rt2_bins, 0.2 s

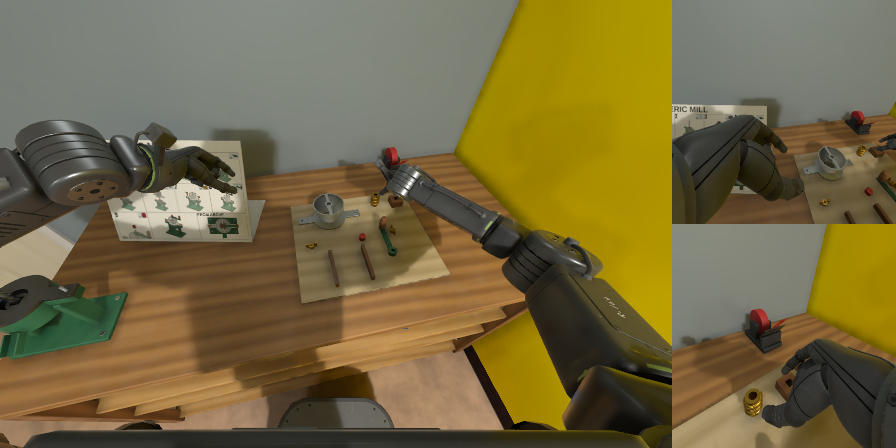R 708 -164 109, 41 36 -84, 67 -74 0, 29, tips 13 10 104, 13 68 105, 5 36 62, -8 34 55, -18 33 50. L 486 199 322, 22 -61 -76, -94 -34 0, 24, tips 13 -14 104, 12 -64 106, 6 -36 62, -9 -34 55, -18 -32 51. Base. Head 0 49. Camera 138 1 598, 65 0 -76, 0 -100 0

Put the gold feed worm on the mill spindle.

0 128 128 128 128 128 128 161 128 128 128 128 128 128 128 128 128 128 128 128 128 128 128 128 128 128 128 128 128 179 128 128 128 128 128 128 128 128 128 128 128 128 128 128 128 128 128 128 128 128
